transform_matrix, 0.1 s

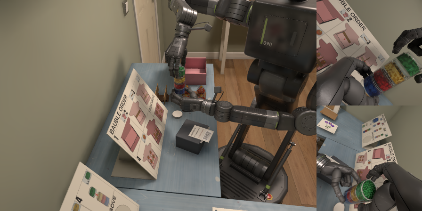R 357 -281 294, 1 0 -100, 96 27 1, 61, tips 15 9 125, 24 85 126, 6 84 126, -10 40 66, -22 39 59. L 363 -276 189, -38 -93 -1, -93 38 0, 45, tips 14 -14 124, 23 -74 126, 6 -74 125, -10 -38 58, -22 -42 51. Base. Camera 999 294 829, -50 -58 -64, -71 70 -7
right matrix: -0.273 0.962 0.013 0.357 0.962 0.273 -0.003 -0.281 -0.007 0.012 -1.000 0.294; gripper: 0.061; thumb: 0.015 0.009 0.125; index: 0.024 0.085 0.126; middle: 0.006 0.084 0.126; ring: -0.010 0.040 0.066; little: -0.022 0.039 0.059
left matrix: -0.006 -0.925 -0.379 0.363 -0.006 0.379 -0.925 -0.276 1.000 -0.003 -0.008 0.189; gripper: 0.045; thumb: 0.014 -0.014 0.124; index: 0.023 -0.074 0.126; middle: 0.006 -0.074 0.125; ring: -0.010 -0.038 0.058; little: -0.022 -0.042 0.051
base: 0.000 0.000 0.000

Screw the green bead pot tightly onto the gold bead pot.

right matrix: -0.627 0.779 0.022 0.357 0.779 0.627 0.003 -0.280 -0.012 0.019 -1.000 0.294; little: -0.021 0.039 0.059
left matrix: -0.004 -0.925 -0.379 0.363 -0.005 0.379 -0.925 -0.275 1.000 -0.002 -0.006 0.189; gripper: 0.031; thumb: 0.017 -0.042 0.118; index: 0.022 -0.060 0.123; middle: 0.006 -0.060 0.121; little: -0.021 -0.041 0.051
